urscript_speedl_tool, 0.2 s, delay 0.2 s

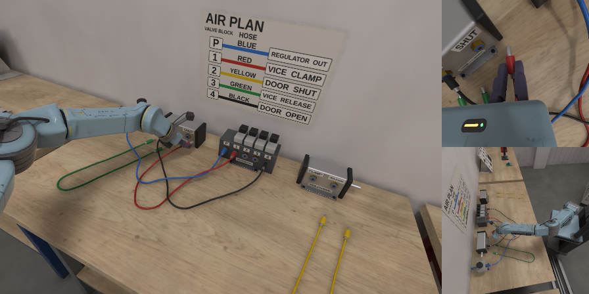R -90 502 662, 52 76 39, 64 -4 -77, 13. Base. Camera 571, 5 60 79, 100 -8 0

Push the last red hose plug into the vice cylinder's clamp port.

speedl(in_tool([0.071, 0.220, 0.067, -0.04, 0.06, -0.34]), a=5)
rq_move(255)
set_base([0.000, 0.000, 0.00])
